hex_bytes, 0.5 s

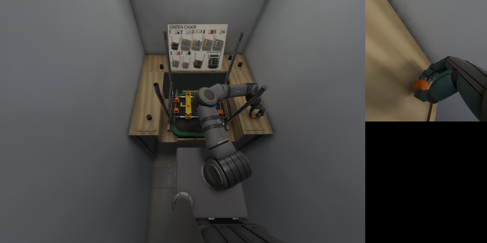R 452 667 396, -3 96 -27, 99 0 -14, 20, tips 12 21 104, 20 53 106, 5 54 105. Base. Head 0 62. Camera 834, 0 88 47, 100 0 0

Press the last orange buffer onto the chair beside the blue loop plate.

92C4A65DE70280B3C9F1D800800800800800800800800800800800800800800
